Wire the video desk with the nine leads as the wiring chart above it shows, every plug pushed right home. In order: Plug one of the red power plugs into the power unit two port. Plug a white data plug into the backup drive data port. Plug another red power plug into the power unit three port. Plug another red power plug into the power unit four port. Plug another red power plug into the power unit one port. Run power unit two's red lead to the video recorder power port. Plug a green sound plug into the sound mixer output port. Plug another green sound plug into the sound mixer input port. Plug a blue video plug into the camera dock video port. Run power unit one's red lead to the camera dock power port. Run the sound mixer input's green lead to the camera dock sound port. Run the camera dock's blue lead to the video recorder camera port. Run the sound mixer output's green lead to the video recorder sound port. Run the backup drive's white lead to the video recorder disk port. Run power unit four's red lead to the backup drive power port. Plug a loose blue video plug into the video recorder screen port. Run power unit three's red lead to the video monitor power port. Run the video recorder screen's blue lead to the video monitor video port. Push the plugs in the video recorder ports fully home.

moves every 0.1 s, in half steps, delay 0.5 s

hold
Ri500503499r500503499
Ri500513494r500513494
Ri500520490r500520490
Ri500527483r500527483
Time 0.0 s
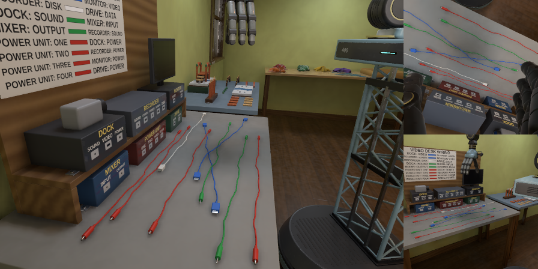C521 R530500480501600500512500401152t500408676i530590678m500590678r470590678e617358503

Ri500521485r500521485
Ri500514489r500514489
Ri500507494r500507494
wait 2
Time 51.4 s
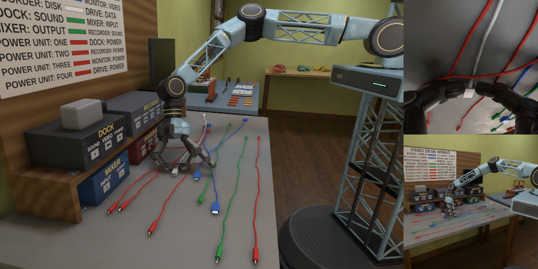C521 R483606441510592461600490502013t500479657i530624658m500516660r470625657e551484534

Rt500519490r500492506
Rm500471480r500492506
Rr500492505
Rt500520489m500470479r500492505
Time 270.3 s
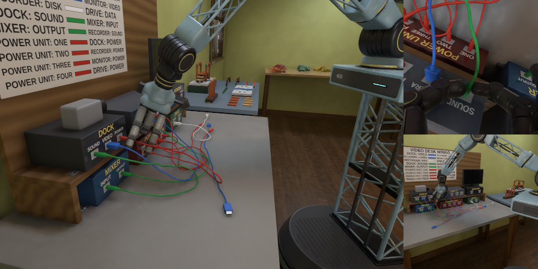C521 R455572453458587525503529404007t500481658i530605671m500511660r470629652e567434459

Rr500494505
Rt500502500
Rr500495504
R499498502r500494505
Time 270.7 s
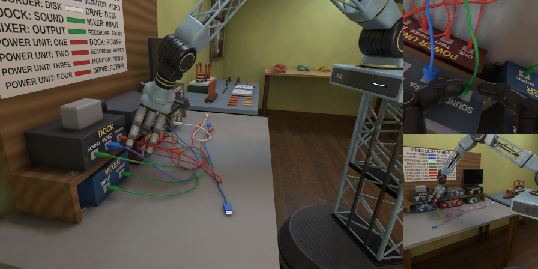C521 R455572452458587524503528404020t500477658i530623658m500520660r470627654e568434459

R504486500t500502499
R515472502t500501499m500498500r500497503
R535454515498504499500m500499500r500499501
R552446534492506498500t500505498i500498502m500492496r500498502
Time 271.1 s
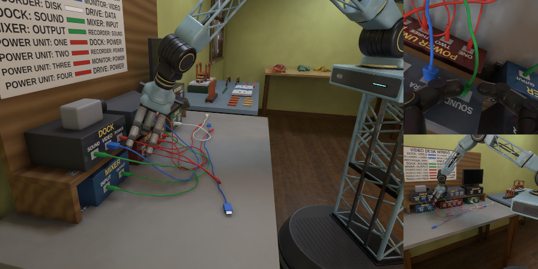C521 R455572452458587525503528404019t500477658i530624657m500519660r470626655e568434459

R557460562488506498500t500511494i500494505m500482490r500494505
R554486586486506497500t500517490i500493506m500474483r500492506
R550508598486504497500t500516492i500492506m500479487r500492506
R547516603486504497500t500496504i500505495m500510507r500506495
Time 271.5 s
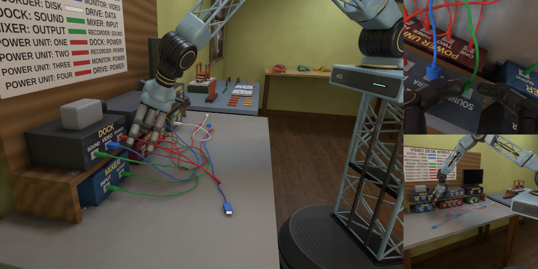C521 R457569452458587525502529404017t500478658i530624657m500519660r470624657e569432459

R546522605485506498500r500507494
R543526603485506498500m500510506r500507494
R544530601485504498500
R542528600485504498500t500499501m500501501r500502499
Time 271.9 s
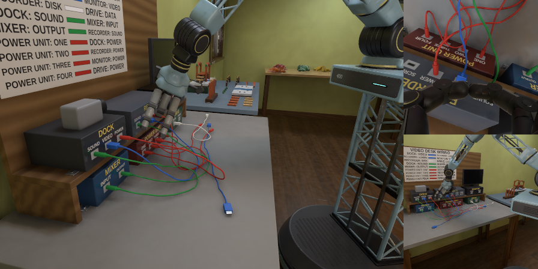C521 R468562464459589520499522402000t500486654i530619662m500505653r470619662e576418468

R539528596486504497500
R536530590486504497500
R536530587487504499500
R537530588488504500500e506510602
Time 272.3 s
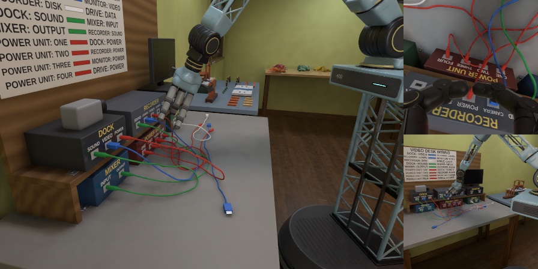C521 R479567487461591511495510401008t500483657i530624657m500515660r470623658e577412488

R536528587489502499500e509514604
R535528589489502499500e514518609
R533526592491502500500e521520613
R532524597491502500500e526522616
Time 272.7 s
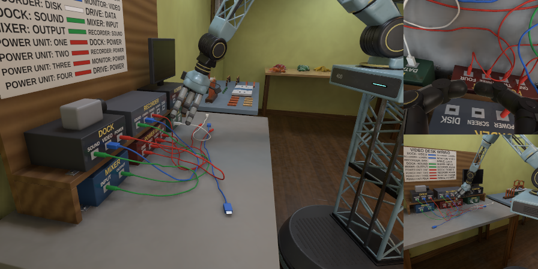C521 R486572505462593504492502400009t500483658i530624657m500515660r470625656e577412505

R531524598493502500500e532526617
R534528607493502500500e538532623
R533532611493502500500e543538622
R528538601e539546612
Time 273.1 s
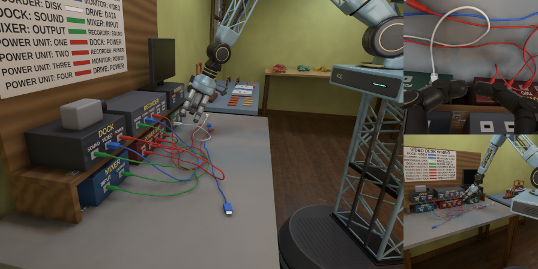C521 R495579525463593497490493401009t500483658i530624657m500515660r470625657e580416531

R524550587496502500500e533556604
R516558560496502500500e515558575
R509558533e499552546
R502538508497500501500e494532519
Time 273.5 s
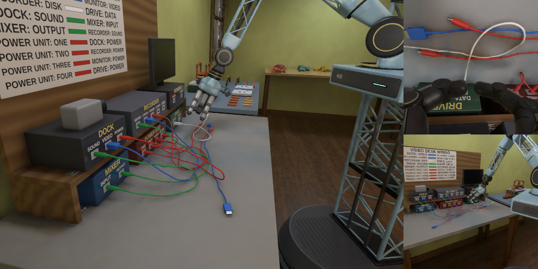C521 R501584543463593494488489401009t500483658i530624657m500515660r470625657e585420549

Re495510504
hold
hold
R501522498
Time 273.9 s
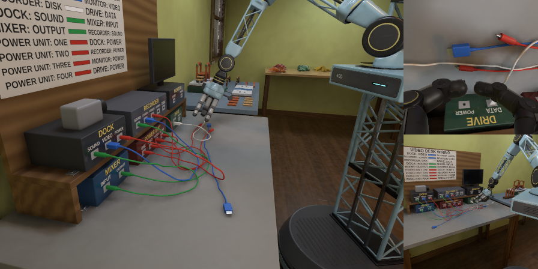C521 R506594561463592491487485402009t500483658i530624657m500515660r470625657e591430570

R502540497
R518538492500506500500
R536520489500514500500
R554506487502518501500
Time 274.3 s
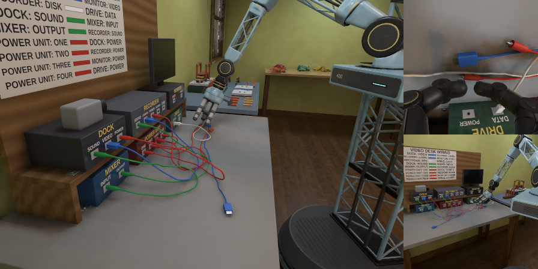C521 R506598562462592490487484402009t500483658i530624657m500515660r470625657e590435572

R561502486502520501500
R565502487501522498500
R566502485499522497500
R564502484500522500500
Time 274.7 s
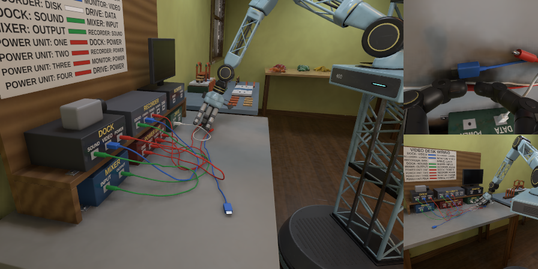C521 R509605561462592491484484403009t500483658i530624657m500515660r470625657e587437570

R561496486500520500500e490476462
R540472491501514498500t500499501e505462466
R514450496e522452473
R502460501500502500500e519464483
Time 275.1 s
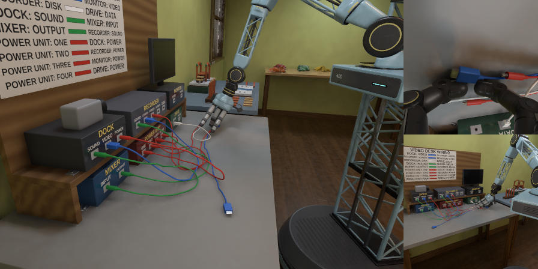C521 R522605559461592497469484406009t500483657i530624657m500515660r470625657e585431563

R500484500e507486492
Re501498498
hold
R500496500
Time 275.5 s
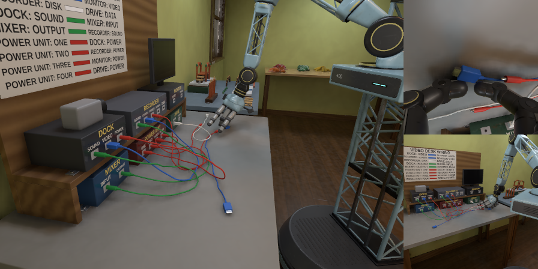C521 R531603556461592502459484410009t500483658i530624657m500515660r470625657e585427558

R498478503498502496500
R499460511498506492500t500499500m500502500
R510462535495512485500t500495500m500505500
R525480558492518482500t500492500m500508500
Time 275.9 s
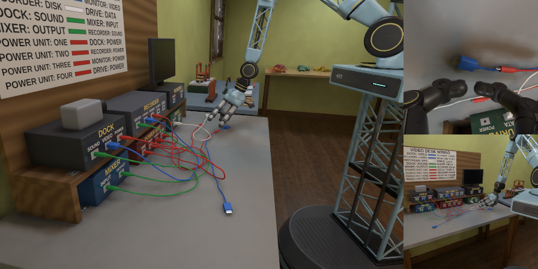C521 R532598557461592502458484411009t500483658i530624657m500515660r470625657e587422555

R555508561492520486500t500491500m500509500
R579528547495520493500
R579530543501526498500
R558522552505530503500m500501500
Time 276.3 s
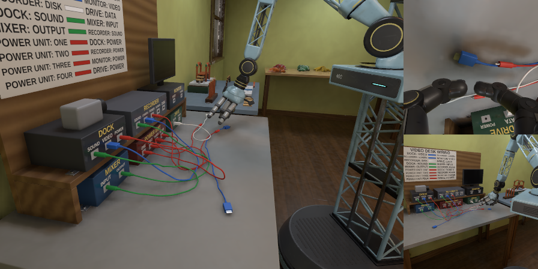C521 R532592558464593502455485412010t500482658i530624657m500516660r470625657e592417555

R506506561509530505500
R456488569510530506500
R420478567510526506500
R410478561509522505500
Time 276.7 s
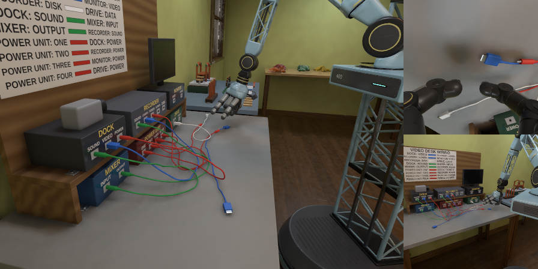C521 R542594568472596502443485419027t500474658i530624657m500524660r470625657e596417561

R406480559509520505500
R404484556511518504500
R403494553513518505500
R408506549513518505500
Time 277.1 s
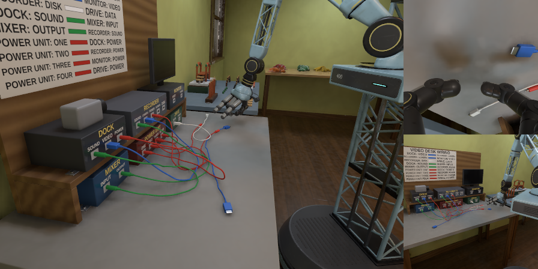C521 R543595583470595514425486435030t500472658i530624657m500525660r470625657e592419558

R432526535512516507500
R460540518510510506500
R484530507
R496510502506502501500
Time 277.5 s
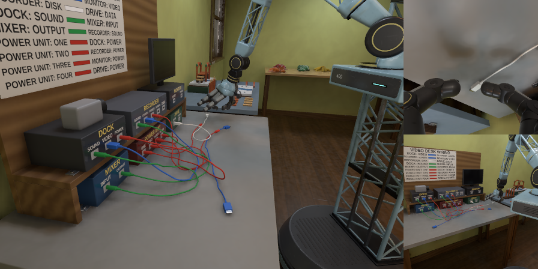C521 R526592595470593522418487444030t500472658i530624657m500525660r470625657e585422551

R498500499
hold
R500504500500500500500
R500518500
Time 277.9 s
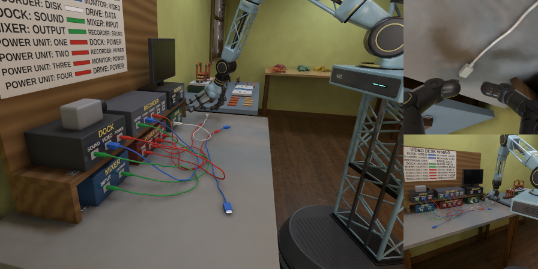C521 R512597603470590533412488453030t500472658i530624657m500525660r470625657e571433541

R497534498500502500500
R497540498
R498534499500502500500
R500520500
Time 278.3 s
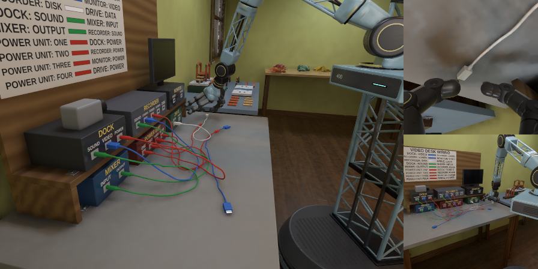C521 R511598603470589535412488453030t500472658i530624657m500525660r470625657e569434539

R501512498t500502501m500498500
R499514497t500504501m500495500
R499514497m500495500
R498514496m500495500
